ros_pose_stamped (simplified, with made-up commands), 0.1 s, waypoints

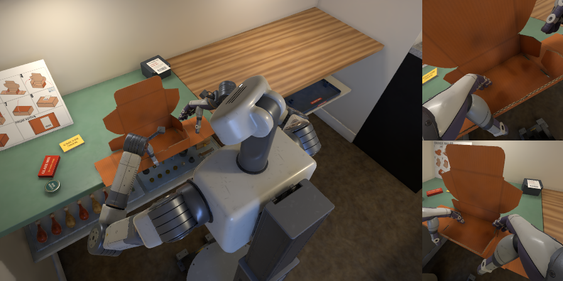R 483 -78 970, -14 54 -83, 99 10 -10, 96, tips 15 -9 124, 21 102 125, 4 102 126, -13 103 121, -28 101 104. L 487 107 879, -15 -25 -96, -99 6 15, 96, tips 15 10 123, 21 -106 124, 4 -108 125, -12 -107 122, -28 -103 103. Base. Camera -243 343 1873, 51 -38 -77, -57 -82 3
right_pose: {position: {x: 0.4832, y: -0.0776, z: 0.9703}, orientation: {x: -0.653, y: -0.698, z: -0.157, w: 0.247}}
right_gripper: {position: 0.0960}
right_thumb: {thumb_x: 0.0149, thumb_y: -0.0087, thumb_z: 0.1241}
right_index: {index_x: 0.0210, index_y: 0.1024, index_z: 0.1251}
right_middle: {middle_x: 0.0035, middle_y: 0.1024, middle_z: 0.1258}
right_ring: {ring_x: -0.0127, ring_y: 0.1025, ring_z: 0.1213}
right_little: {little_x: -0.0277, little_y: 0.1015, little_z: 0.1039}
left_pose: {position: {x: 0.4874, y: 0.1072, z: 0.8792}, orientation: {x: 0.686, y: -0.712, z: 0.037, w: 0.144}}
left_gripper: {position: 0.0960}
left_thumb: {thumb_x: 0.0154, thumb_y: 0.0102, thumb_z: 0.1227}
left_index: {index_x: 0.0207, index_y: -0.1056, index_z: 0.1238}
left_middle: {middle_x: 0.0038, middle_y: -0.1079, middle_z: 0.1251}
left_ring: {ring_x: -0.0125, ring_y: -0.1070, ring_z: 0.1217}
left_little: {little_x: -0.0277, little_y: -0.1035, little_z: 0.1027}
base: {forward: 0.0000, left: 0.0000, turn_left: 0.000}

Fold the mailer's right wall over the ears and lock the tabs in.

right_pose: {position: {x: 0.5099, y: -0.1185, z: 0.9489}, orientation: {x: -0.660, y: -0.679, z: -0.207, w: 0.245}}
right_thumb: {thumb_x: 0.0151, thumb_y: -0.0084, thumb_z: 0.1244}
right_index: {index_x: 0.0210, index_y: 0.1016, index_z: 0.1251}
right_middle: {middle_x: 0.0036, middle_y: 0.1026, middle_z: 0.1258}
right_ring: {ring_x: -0.0127, ring_y: 0.1027, ring_z: 0.1213}
right_little: {little_x: -0.0280, little_y: 0.1009, little_z: 0.1042}
left_pose: {position: {x: 0.4877, y: 0.1087, z: 0.8634}, orientation: {x: 0.687, y: -0.708, z: 0.017, w: 0.165}}
left_thumb: {thumb_x: 0.0152, thumb_y: 0.0079, thumb_z: 0.1234}
left_index: {index_x: 0.0207, index_y: -0.1057, index_z: 0.1238}
left_middle: {middle_x: 0.0008, middle_y: -0.1169, middle_z: 0.1241}
left_ring: {ring_x: -0.0134, ring_y: -0.1047, ring_z: 0.1225}
left_little: {little_x: -0.0279, little_y: -0.1046, little_z: 0.1018}
base: {forward: -0.0009, left: 0.0000, turn_left: 0.000}
